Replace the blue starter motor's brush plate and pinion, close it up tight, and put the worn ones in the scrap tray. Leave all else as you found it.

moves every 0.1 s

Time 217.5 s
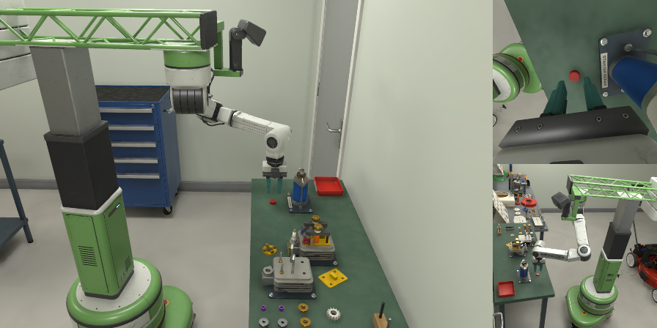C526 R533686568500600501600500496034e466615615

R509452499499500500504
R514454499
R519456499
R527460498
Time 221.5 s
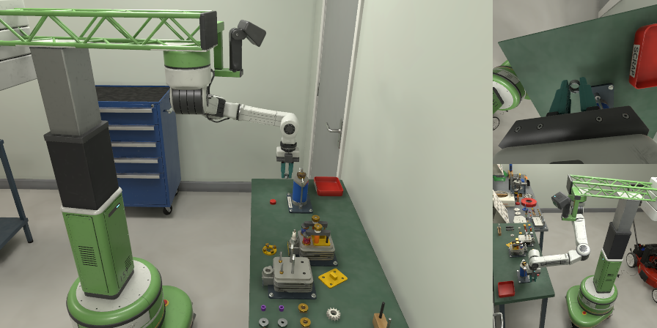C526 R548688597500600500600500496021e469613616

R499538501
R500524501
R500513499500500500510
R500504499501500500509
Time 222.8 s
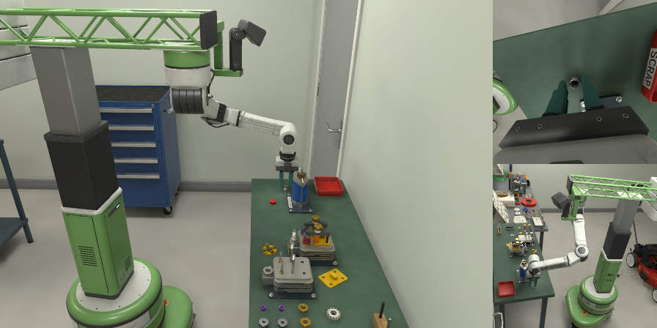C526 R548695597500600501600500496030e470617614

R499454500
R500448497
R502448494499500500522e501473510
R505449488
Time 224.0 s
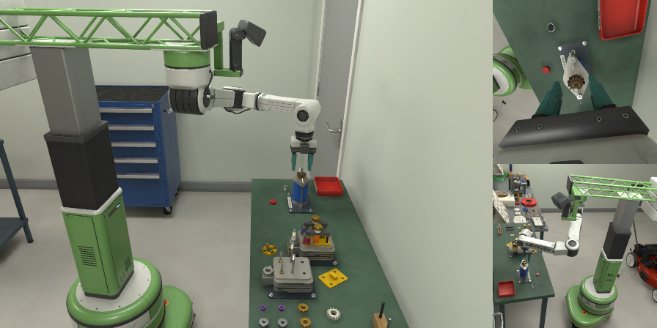C526 R559663567500600500600500496052e490602614

R501519495
R500510500
hold
hold
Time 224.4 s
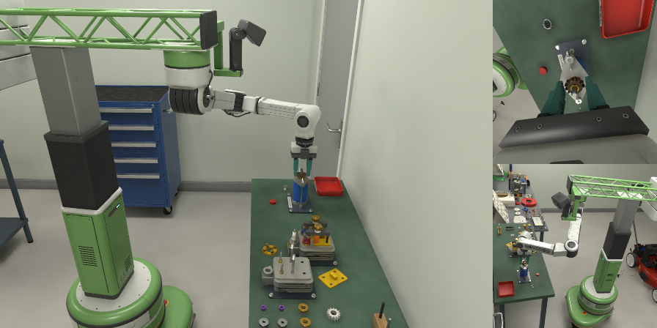C526 R559667567500600500600500496040e491605613

R500500500500500500460
hold
hold
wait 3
R499494500
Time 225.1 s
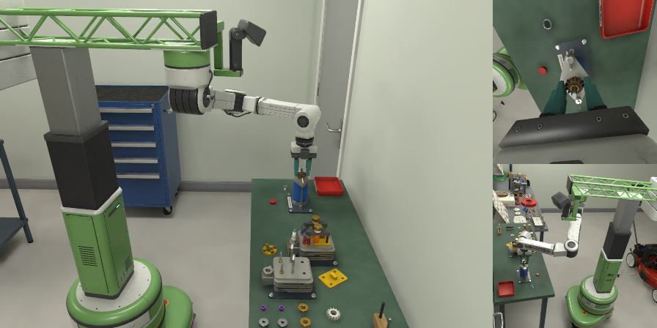C526 R559667567500600500600500496035e491605613

R499489500
R500487500
R500488500
hold
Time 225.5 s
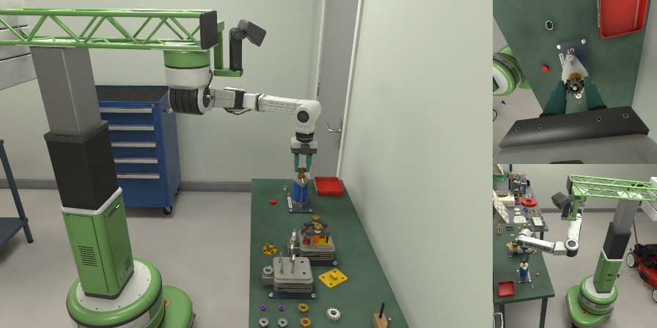C526 R559662567500600500600500496035e491603614

R500497500
hold
hold
hold
R500491500
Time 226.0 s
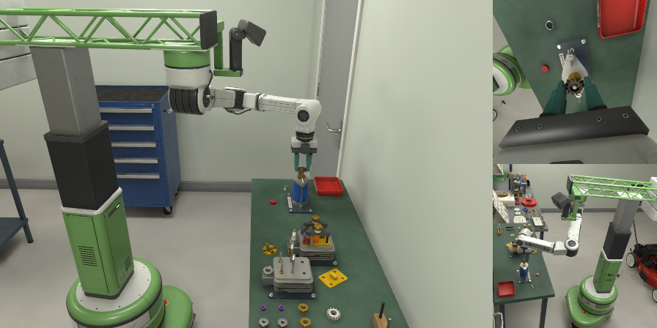C526 R559661567500600500600500496035e491603614

R501482501
R506484507
R513493514
R521505523
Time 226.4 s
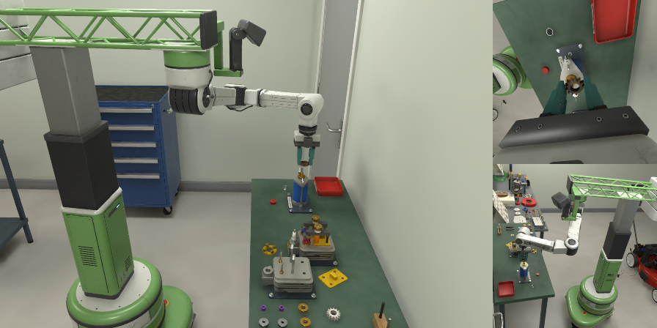C526 R563657571500600500600500496035e492600614

R527514529e508500497
R529521532e510503495
R530523532e512505493
R529524532e515507491
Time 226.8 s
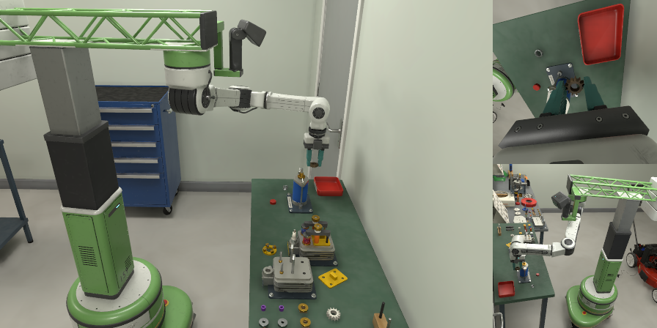C526 R576665584499600500600501496035e497601612

R529525532e517507489
R529526531e519508487
R528528529e521507485
R525532527
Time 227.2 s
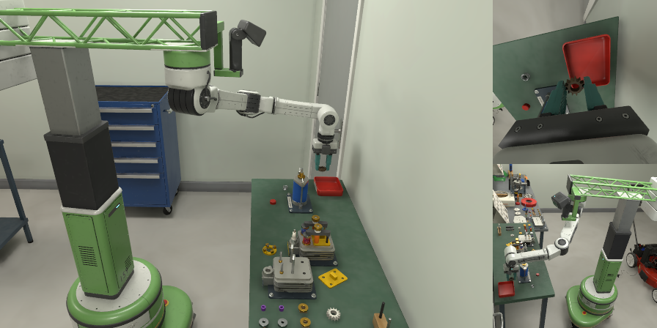C526 R588677597499600500600501496035e506604606

R522533524
R515531516
R508525508
R503514503
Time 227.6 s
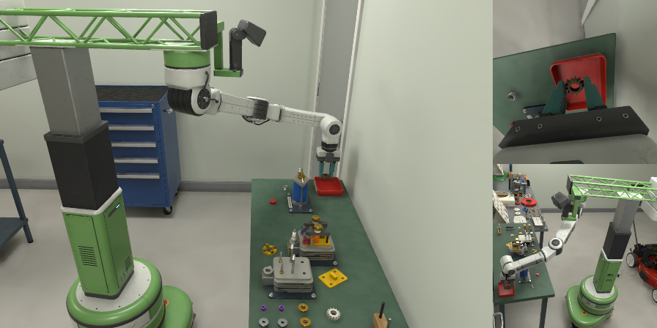C526 R593689603500600500600500496035e513609599

R501505501
hold
hold
hold
R500507502
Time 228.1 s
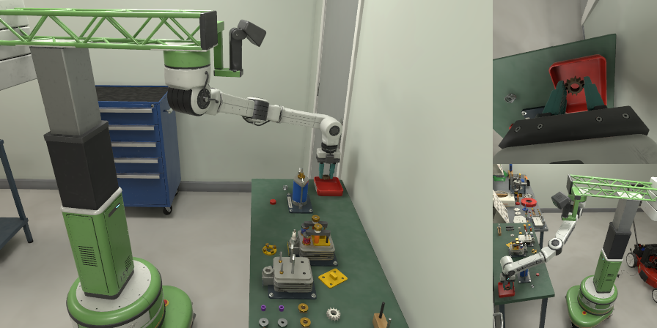C526 R593689604500600500600500496035e514609598

R501515504
R500519502
R500519500
R500514500
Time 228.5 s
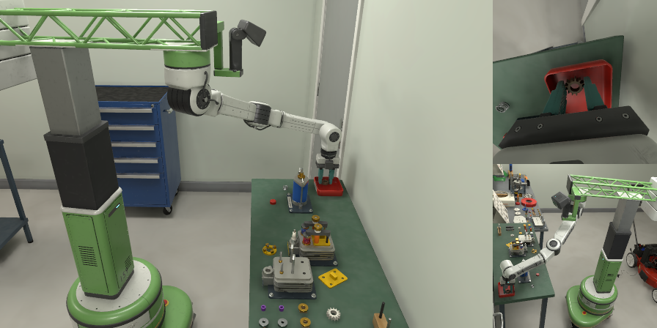C526 R593697604500600500600500496035e515613595

R500508500500500500510
R500503500500500500507
hold
R500500500
